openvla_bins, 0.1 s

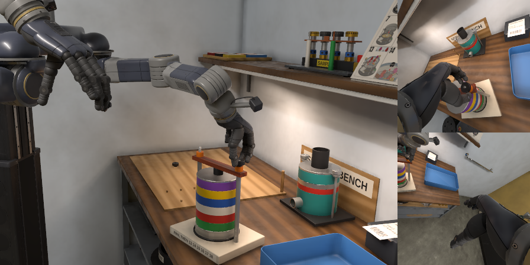R -218 -55 699, -2 97 24, 98 6 -18, 96, tips 15 -12 123, 21 106 124, 4 106 125, -13 107 122, -28 104 102. L 108 71 1061, -2 97 24, -59 18 -78, 32, tips 15 -24 124, 24 -71 125, 6 -70 125, -10 -40 66, -21 -40 59. Base. Camera 589, 2 -97 -24

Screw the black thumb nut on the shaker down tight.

128 128 128 128 128 128 255 128 128 128 128 128 128 128 128 128 128 128 128 128 128 128 128 128 128 128 128 128 85 128 128 128 128 128 128 128 128 128 128 128 128 128 128 128 128 128 128
